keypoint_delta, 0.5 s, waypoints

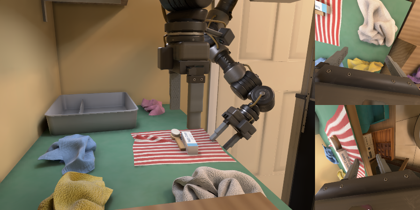R 209 309 723, -70 71 -12, 70 71 13, 51. L 47 110 402, 0 100 0, 17 0 -98, 110. Base. Camera 301, 0 24 97, 100 0 0

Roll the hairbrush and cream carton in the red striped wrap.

R510500501505506501500499501 L500500500500501500500501500 B500500500
